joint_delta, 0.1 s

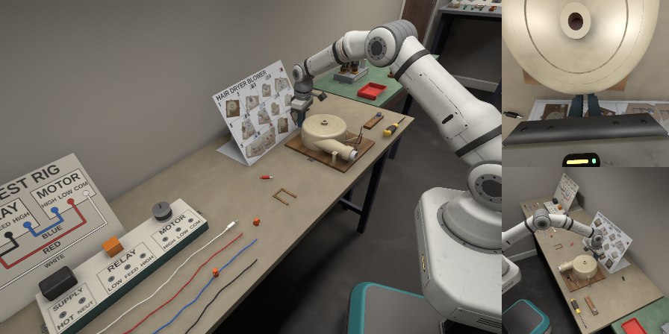R joints 40 55 67 0 57 -25, 585 -439 70, 1 0 -100, 26 97 0, 8. Torso joints 554. Base. Camera 395 580 701, 31 -70 -64, -94 -33 -8

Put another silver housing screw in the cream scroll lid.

R500500500500500500492 B500500500
